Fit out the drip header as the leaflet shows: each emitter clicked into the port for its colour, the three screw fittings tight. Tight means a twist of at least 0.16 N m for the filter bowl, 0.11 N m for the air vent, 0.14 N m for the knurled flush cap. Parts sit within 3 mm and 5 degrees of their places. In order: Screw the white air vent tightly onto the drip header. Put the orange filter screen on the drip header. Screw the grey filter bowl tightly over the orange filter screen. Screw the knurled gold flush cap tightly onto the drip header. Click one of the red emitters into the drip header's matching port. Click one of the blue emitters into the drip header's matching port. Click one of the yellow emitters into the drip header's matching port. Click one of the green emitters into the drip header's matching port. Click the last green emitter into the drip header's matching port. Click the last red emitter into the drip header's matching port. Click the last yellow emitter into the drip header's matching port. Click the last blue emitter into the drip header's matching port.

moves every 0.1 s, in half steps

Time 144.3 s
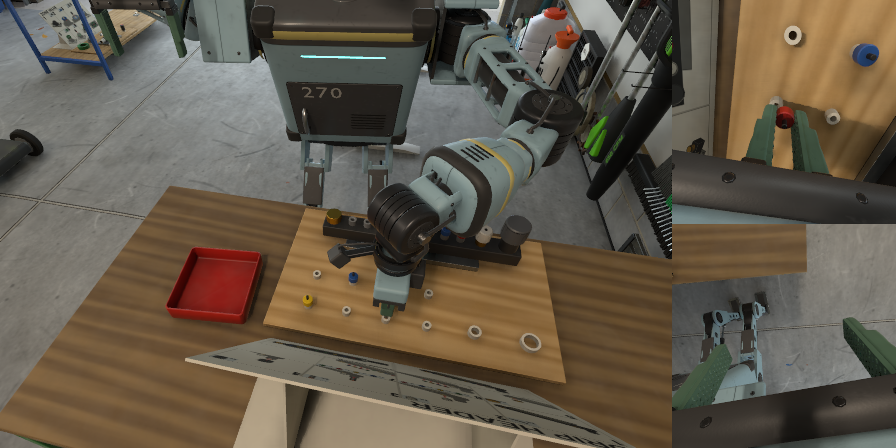C548 R414582427501600500400501507110e366555481 L521647335500600500520500598017e581593382

L504464576
L504464593e550480512
L503468602e548480513
L503470604e540484512
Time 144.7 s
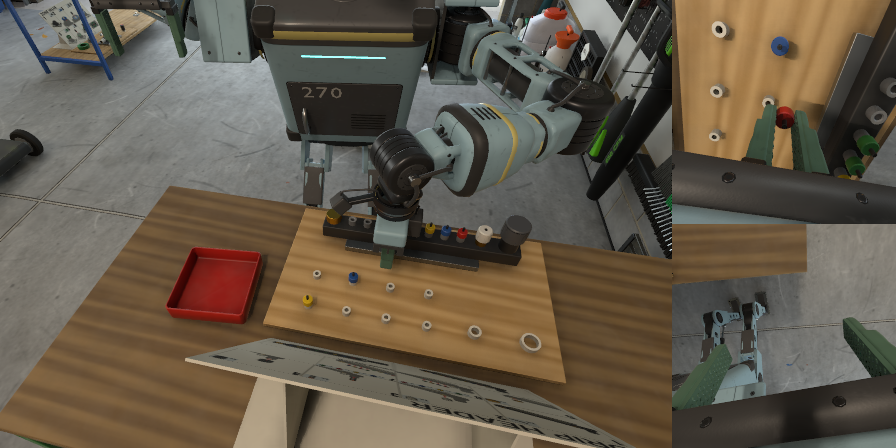C548 R414582428501600501400501507110e366555481 L522640355500600499520501598017e592589384

L503474604e531488511
L502480597503500500500e529490511
L502492574
L501502550
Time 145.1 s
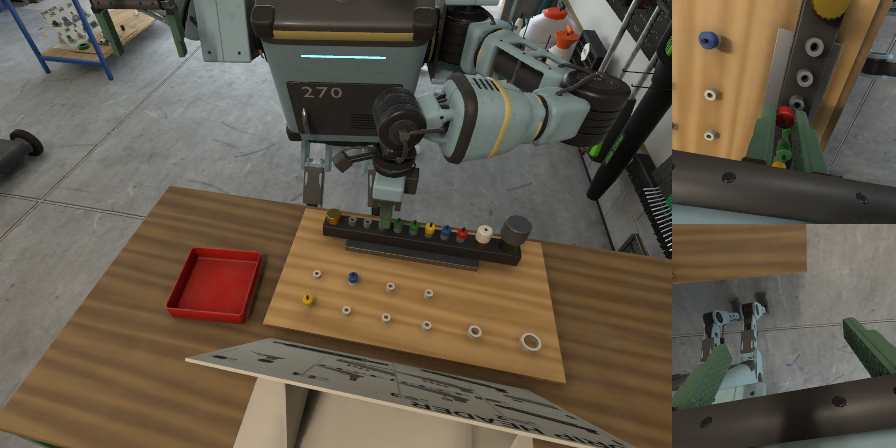C548 R414582428501600500400501507110e366555481 L522637374500600499520501598017e598587386

L500504526
hold
L501500502
L500500500
hold
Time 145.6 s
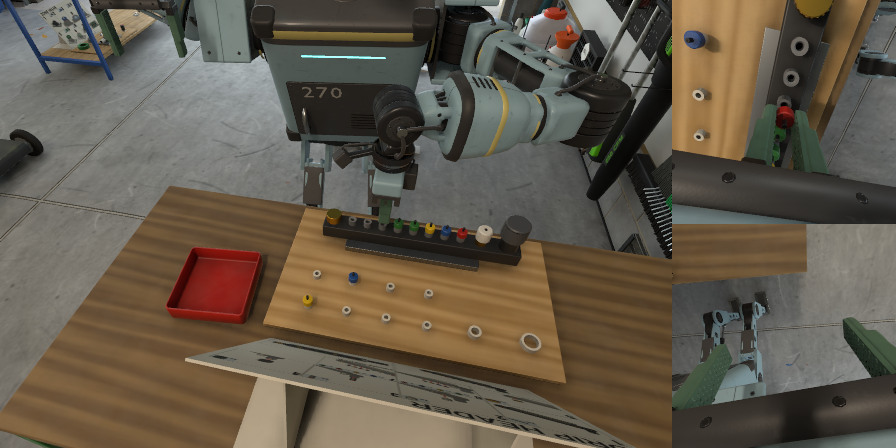C548 R414582427501600500400501507110e366555481 L523637376500600500520500598017e598587386

L500504500
L500510500
L502512499
L500510500
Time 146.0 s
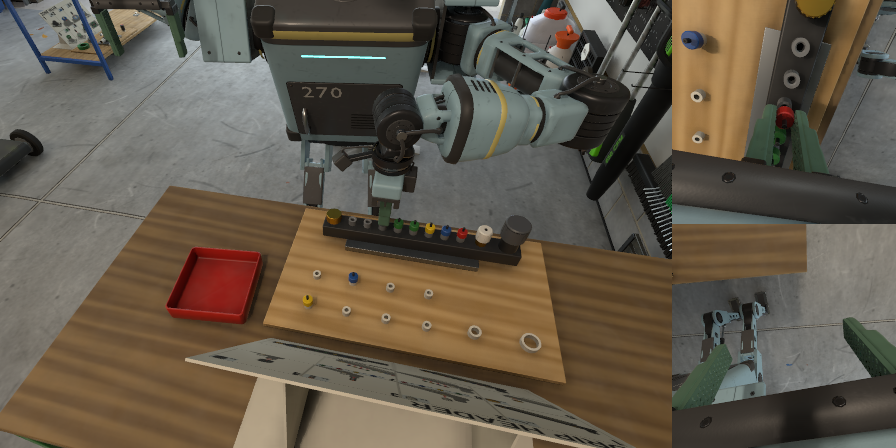C548 R414582427501600500400501507110e366555481 L523639376500600500520500598017e598588386

L500510500
L500512500
L500512500
L500510500
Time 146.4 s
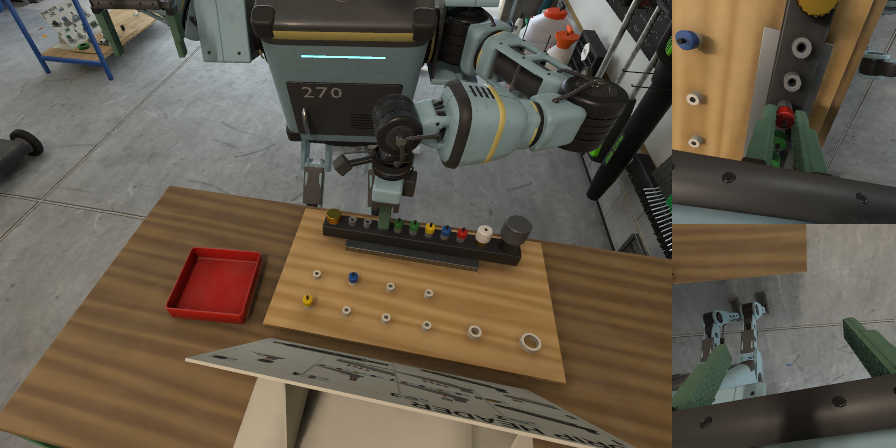C548 R414582427501600500400501507110e366555481 L523641376500600500520500598017e598589386

L500508500
hold
L500506500
hold
L500500500
hold
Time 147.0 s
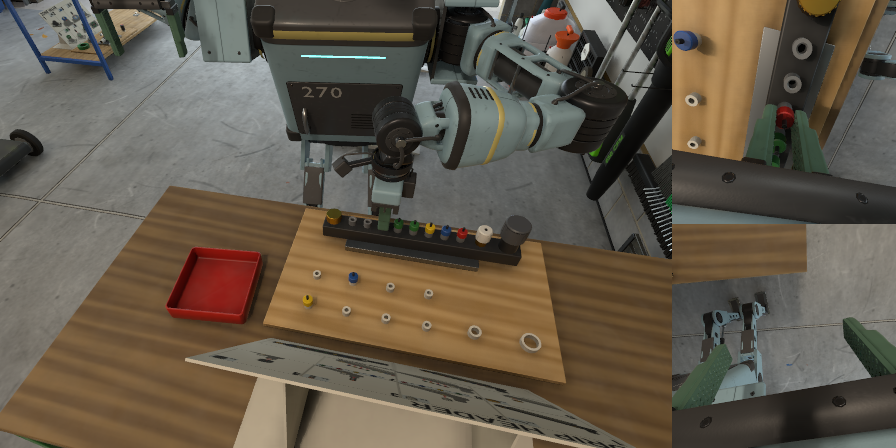C548 R414582428501600500400501507110e366555481 L523642376500600500520500598017e598590386

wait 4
L500498500
hold
hold
L500496500500500500521
hold
